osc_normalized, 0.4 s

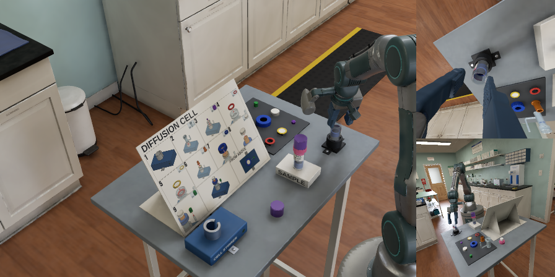R 581 26 108, 31 1 -95, -5 100 0, 42. Base. Camera -677 509 1146, 77 -4 -64, -10 -99 -5

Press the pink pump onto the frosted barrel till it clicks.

[0.002, 0.011, 0.090, 0.000, 0.000, 0.000, 0.07, 0.000, 0.000, 0.000]
